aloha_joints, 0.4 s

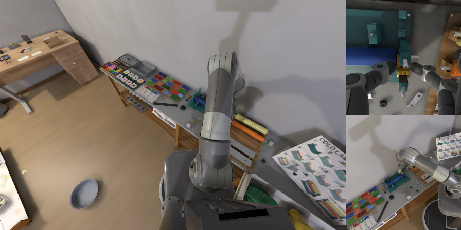R joints 9 56 -33 92 24 51 62, 555 -327 83, -2 -3 -100, -69 -72 3, 24, tips 0 -25 175, 30 98 175, 0 22 177, -30 103 173. Torso joints 846. Base. Camera 10 151 897, 54 -4 -84, -8 -100 0
[0.162, 0.969, -0.571, 1.609, 0.412, 0.888, 1.087, 0.16, 0.000, -0.025, 0.175, 0.030, 0.098, 0.175, 0.000, 0.022, 0.177, -0.030, 0.103, 0.173, 0.846, 0.000, 0.000, 0.000]

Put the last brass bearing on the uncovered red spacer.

[0.158, 0.956, -0.577, 1.613, 0.403, 0.898, 1.087, 0.27, 0.000, -0.034, 0.176, 0.030, 0.124, 0.158, 0.000, 0.032, 0.178, -0.030, 0.123, 0.159, 0.846, 0.000, 0.000, 0.000]
